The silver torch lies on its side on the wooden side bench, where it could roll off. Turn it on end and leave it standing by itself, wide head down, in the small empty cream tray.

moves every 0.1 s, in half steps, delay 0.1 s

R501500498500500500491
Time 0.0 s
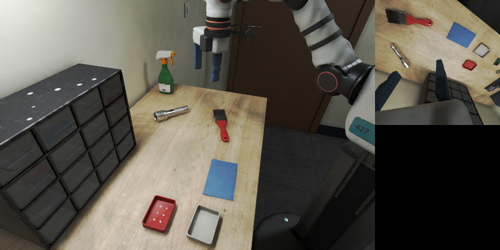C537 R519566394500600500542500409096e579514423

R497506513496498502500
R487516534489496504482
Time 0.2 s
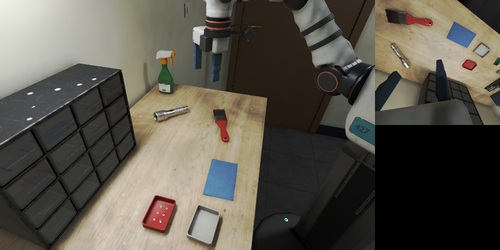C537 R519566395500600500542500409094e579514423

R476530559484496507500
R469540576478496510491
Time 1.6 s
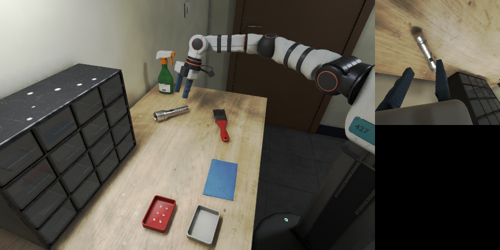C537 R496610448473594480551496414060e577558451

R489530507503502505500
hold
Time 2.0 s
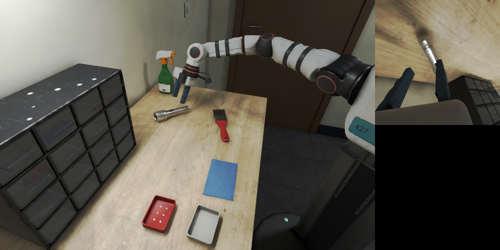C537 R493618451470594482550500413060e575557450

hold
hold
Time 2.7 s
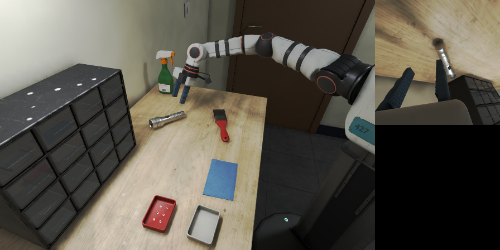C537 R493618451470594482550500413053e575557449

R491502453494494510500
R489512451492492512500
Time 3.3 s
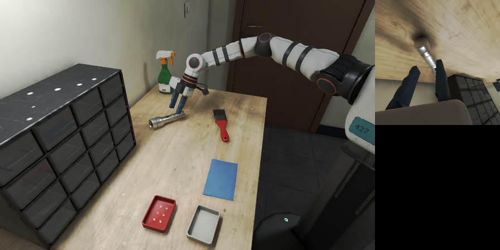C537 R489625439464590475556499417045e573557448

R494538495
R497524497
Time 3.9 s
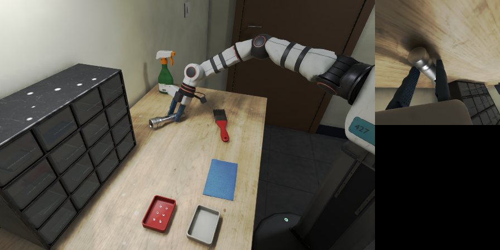C537 R487633437463590475556500417045e569557445

R503498500500500500460
R501498498502500501460
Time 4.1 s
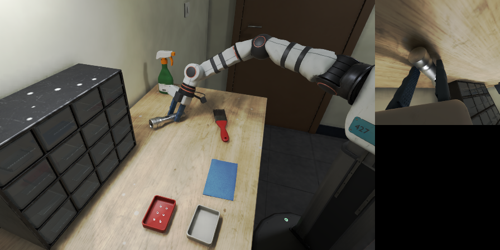C537 R487633438464590475556500417041e568557445

R503498497502500501468
R503498497500500500500
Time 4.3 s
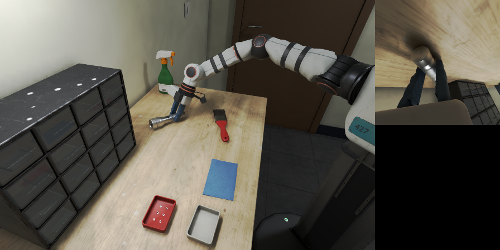C537 R487633438463590476556500417029e569557445

hold
hold
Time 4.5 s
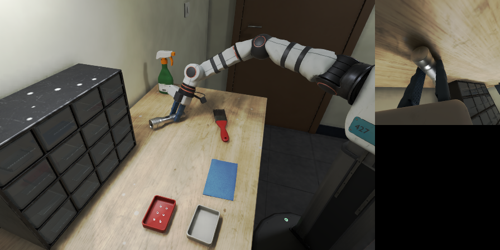C537 R487633438463590476556500417029e569557445

R504498498
hold
hold
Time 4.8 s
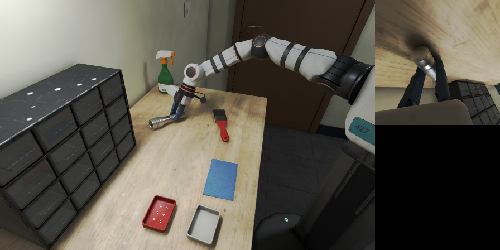C537 R487633438463590476556500417029e569557445

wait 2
R505496497
hold
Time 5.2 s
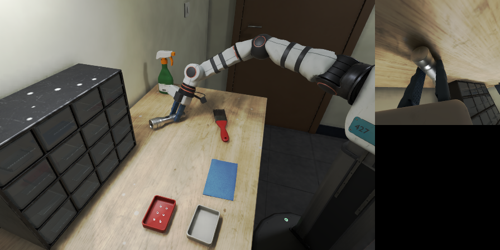C537 R487633438463590476556500417029e569557445

R505496497
hold
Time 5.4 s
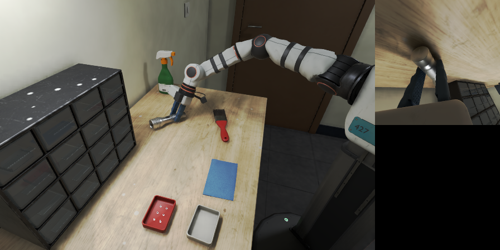C537 R487633437463590476556500417029e569557445

hold
hold
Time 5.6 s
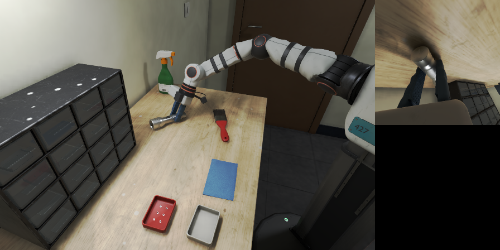C537 R487633437463590476556500417029e569557445

R504476493496494502500
R505454485490486502500
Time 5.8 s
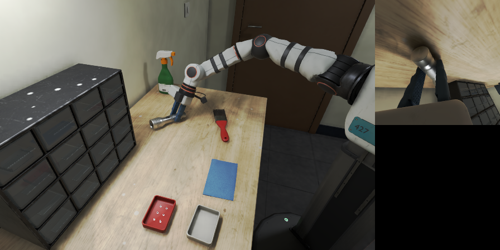C537 R487632437464590475556500417029e569557445

R505448478491478508500
R506452474497470513500
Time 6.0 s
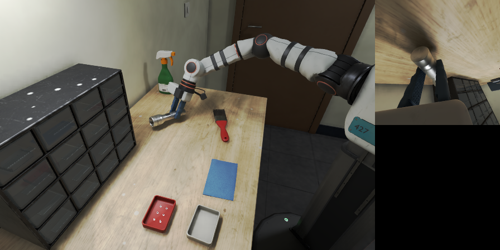C537 R487627436464588469562497421029e570556446

R508460475501466517500
R507466477503466518500
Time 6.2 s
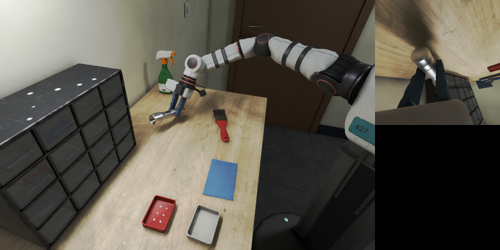C537 R488622433464586465571501430029e572556447

R505472475503468518500
R505474475503468518500
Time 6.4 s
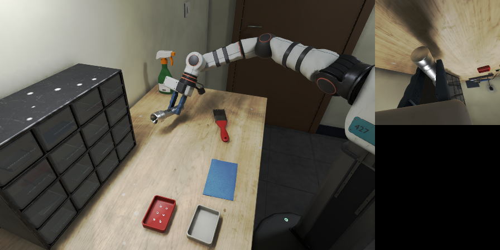C537 R488619430463584461579507440029e574557449

R506474474502468520500
R508474472503468521500
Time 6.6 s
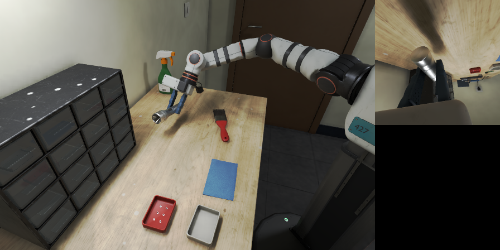C537 R488616428462582458586514450029e575558449

R506476471503468521500
R506476471503470521500
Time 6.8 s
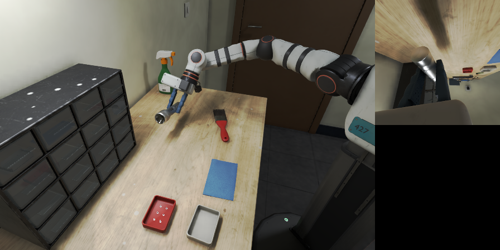C537 R489614426461581455589520459029e576560451

R506476468503470521500
R507476467502470523500
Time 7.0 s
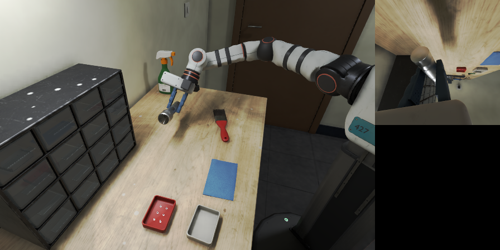C537 R489611422460578451592530473029e577561451

R509478465499470523500
R507478464498470524500
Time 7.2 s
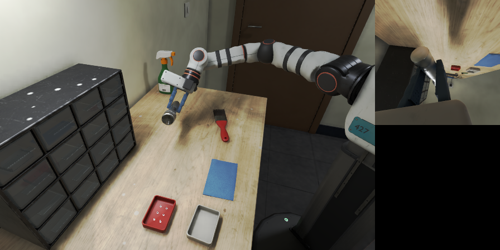C537 R489609418460575447591538484029e578563452

R508478462498472524500
R508478462498472524500
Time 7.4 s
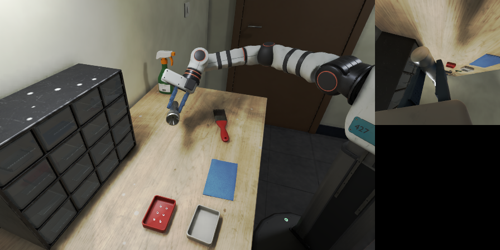C537 R490607414460571442589546495029e578566452

R508480462499472526500
R510482461500472524500
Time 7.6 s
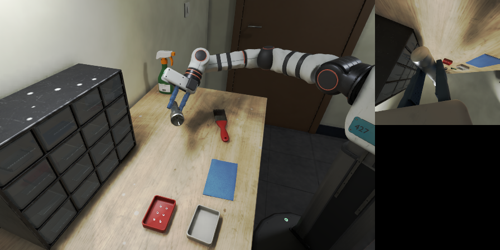C537 R490605410460567438584554504029e579570452

R508480460502474525500
R509482458504474527500
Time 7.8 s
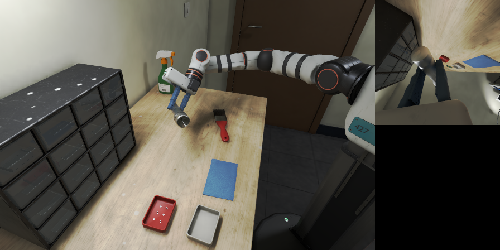C537 R491604407460565435579560511029e578571452

R509482458504474527500e497530492
R509482458504474527500
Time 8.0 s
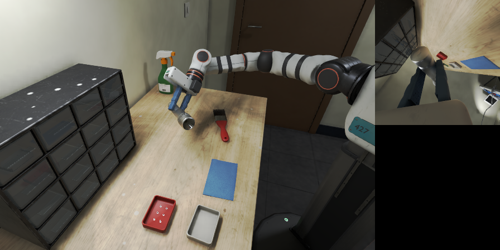C537 R492601402461562431569569523029e578572452

R508484457504474527500
R508486457502476528500
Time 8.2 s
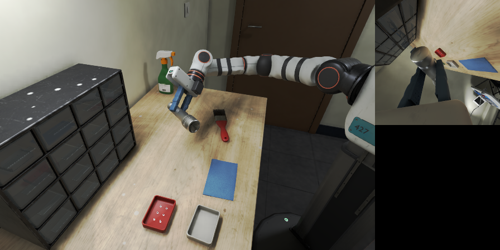C537 R493600397462559429559575531029e578576450

R509484455502476528500
R511484454504476529500
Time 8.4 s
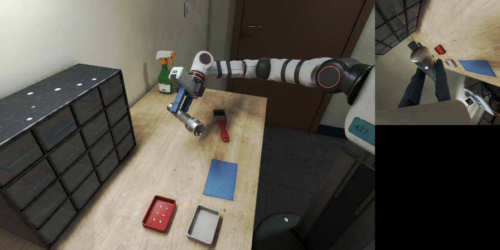C537 R493598392462556426547580537029e577579449

R509486452504478529500
R509486452501478530500
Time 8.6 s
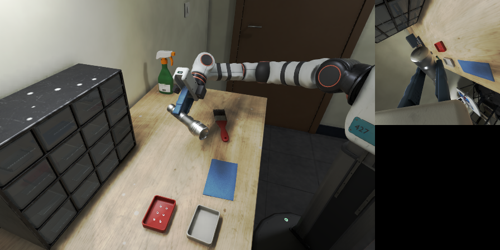C537 R494597387463553424534584542029e576582448

R509486452501476530500
R509488450501478530500
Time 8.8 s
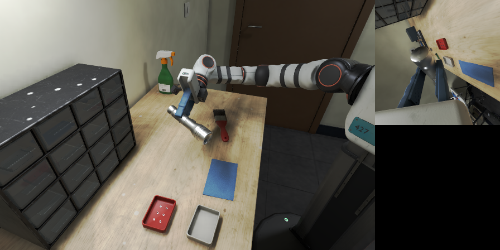C537 R495596382464550421520587546029e576585446

R510488448501478530500
R510488448500478531500
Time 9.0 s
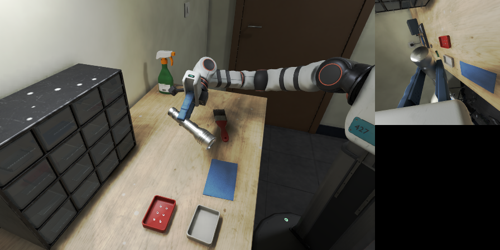C537 R496595377465546419506588548029e574589443

R510490448498480530500
R511490447498480530500
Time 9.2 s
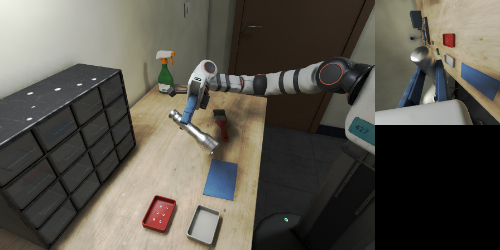C537 R496593371466542416491587548029e573593440

R511490444500480531500
R511490444500480531500
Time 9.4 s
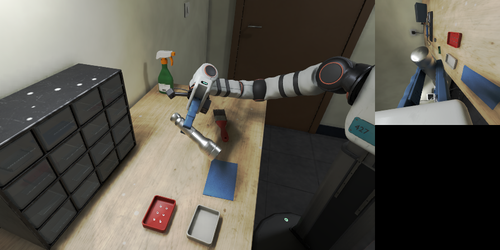C537 R497593367467539414481586547029e572596436

R511492444500480531500
R513494445498480533500
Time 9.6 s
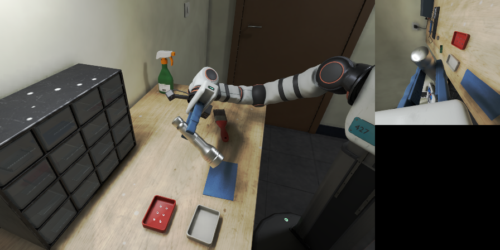C537 R498592359470535411463581545029e570600432

R513494445500480531500
R513496445500480531500
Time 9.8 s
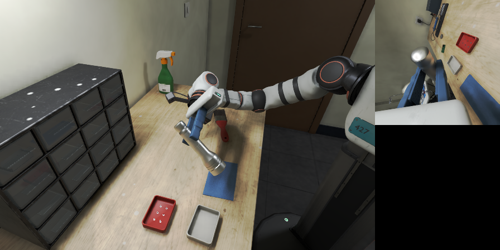C537 R499592353472531409450576542029e569603427

R513498445501480533500
R513498448502480531500
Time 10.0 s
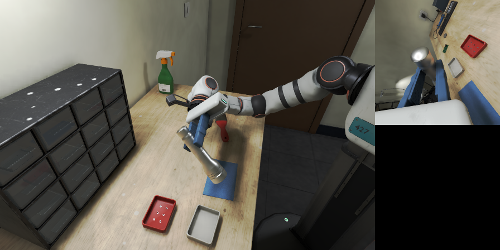C537 R500592348475529408441571539029e568606422

R513500451504480529500
R512502455505480531500
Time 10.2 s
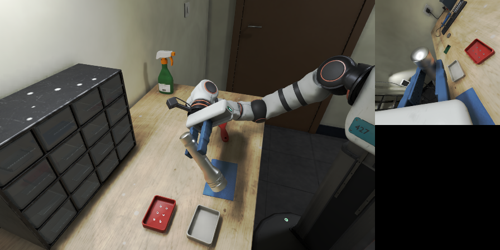C537 R501592341479527406427560533029e567607416

R512502458507482532500
R511504462507484529500
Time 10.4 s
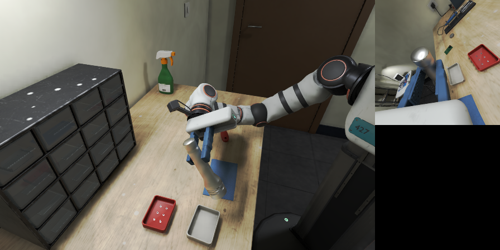C537 R502592336483528405418549529029e566608411

R507502477504490517500
hold
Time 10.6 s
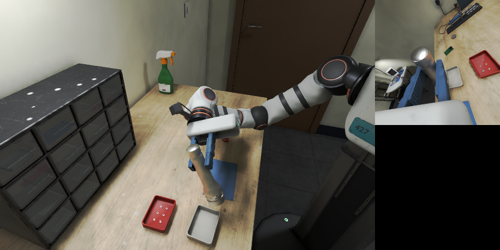C537 R503593332485528405412540526029e565609407

hold
R504496501
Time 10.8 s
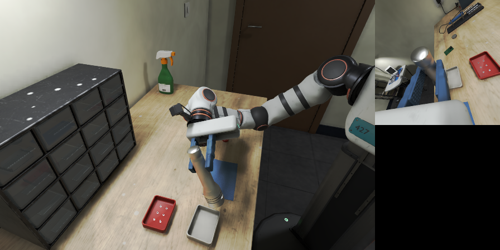C537 R503593332486528405411539525029e565609406

hold
R504498495500498503500
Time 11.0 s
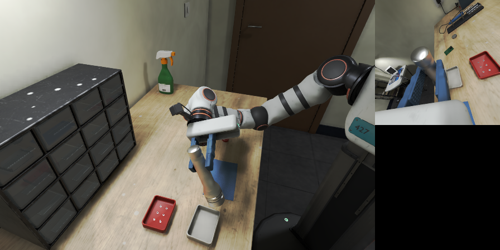C537 R503593332486528405412539525029e565609406

R506502484504492514500
R508506472508486525500
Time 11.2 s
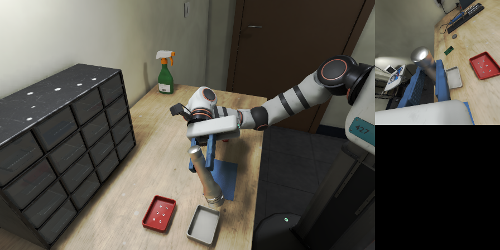C537 R503593332486528405411538525029e565609406

R509508468509482529500
R510508469511480530500
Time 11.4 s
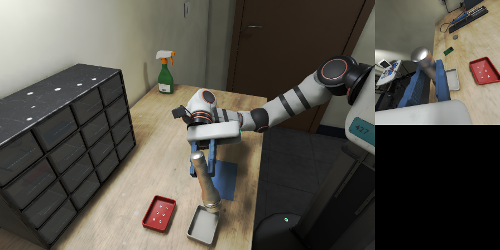C537 R504594329488530405407529521029e564609403

R511512472511480530500
R509514474512482529500
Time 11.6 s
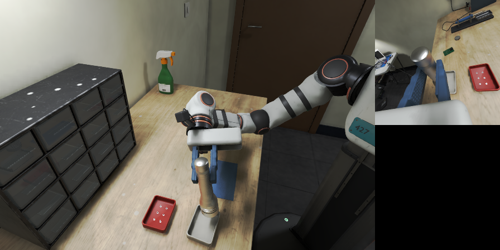C537 R504595326491533406402517515029e563608400

R509518474510486519500
R508518475505490510500
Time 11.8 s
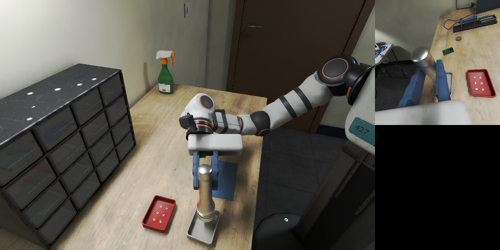C537 R505598322495537407400503507029e562608397

R505510485502496504500
R504502495
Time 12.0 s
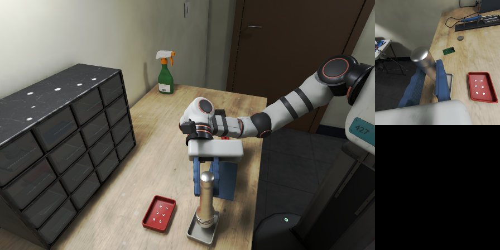C537 R506600319496538408400500504029e562608394

hold
hold
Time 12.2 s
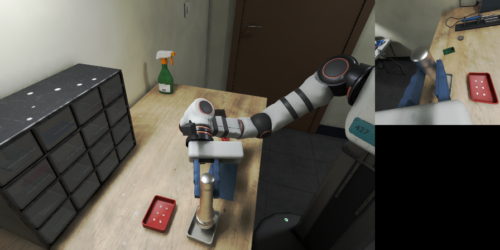C537 R506600319496538408400500504029e562608394

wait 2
R503510500502500501500
R503522500503500503500
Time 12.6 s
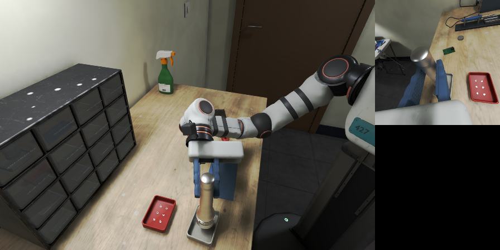C537 R506600319496538408400500504029e562608394

R503524500
R501522498
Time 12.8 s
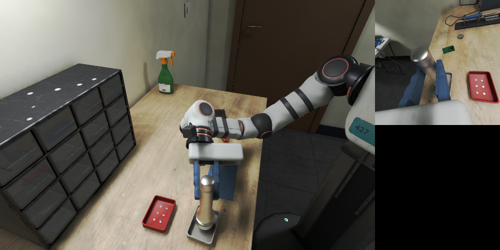C537 R506603319496539408400499504029e563609394

R503518500
R503510500
